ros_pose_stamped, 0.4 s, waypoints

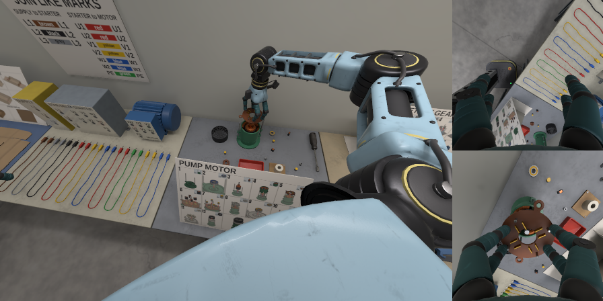R 522 -361 202, 0 0 -100, -100 1 0, 60, tips 19 -34 131, 19 42 133, -19 34 131, -19 -42 132. L 399 383 354, 0 0 -100, 100 0 0, 112, tips 19 66 131, 19 -66 131, -19 -66 131, -19 66 131. Base. Head -26 57. Camera 117 -30 687, 48 -24 -84, -43 -90 0
right_pose: {position: {x: 0.5221, y: -0.3614, z: 0.2024}, orientation: {x: 0.705, y: -0.710, z: 0.000, w: 0.003}}
right_gripper: {position: 0.0596}
right_thumb: {thumb_x: 0.0186, thumb_y: -0.0342, thumb_z: 0.1310}
right_index: {index_x: 0.0186, index_y: 0.0416, index_z: 0.1325}
right_middle: {middle_x: -0.0186, middle_y: 0.0340, middle_z: 0.1312}
right_ring: {ring_x: -0.0186, ring_y: -0.0422, ring_z: 0.1323}
left_pose: {position: {x: 0.3988, y: 0.3828, z: 0.3538}, orientation: {x: -0.707, y: -0.707, z: 0.001, w: 0.001}}
left_gripper: {position: 0.1117}
left_thumb: {thumb_x: 0.0186, thumb_y: 0.0661, thumb_z: 0.1310}
left_index: {index_x: 0.0186, index_y: -0.0661, index_z: 0.1310}
left_middle: {middle_x: -0.0186, middle_y: -0.0661, middle_z: 0.1310}
left_ring: {ring_x: -0.0186, ring_y: 0.0661, ring_z: 0.1310}
base: {forward: 0.0000, left: 0.0000, turn_left: 0.000}
head: {pan: -0.450, tilt: 1.000}

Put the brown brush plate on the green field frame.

right_pose: {position: {x: 0.5231, y: -0.3617, z: 0.1702}, orientation: {x: 0.699, y: -0.716, z: 0.000, w: 0.003}}
right_gripper: {position: 0.0450}
right_thumb: {thumb_x: 0.0186, thumb_y: -0.0351, thumb_z: 0.1318}
right_index: {index_x: 0.0186, index_y: 0.0355, index_z: 0.1326}
right_middle: {middle_x: -0.0186, middle_y: 0.0345, middle_z: 0.1309}
right_ring: {ring_x: -0.0186, ring_y: -0.0362, ring_z: 0.1324}
left_pose: {position: {x: 0.3986, y: 0.3829, z: 0.3539}, orientation: {x: -0.707, y: -0.707, z: 0.001, w: 0.001}}
head: {pan: -0.447, tilt: 1.000}
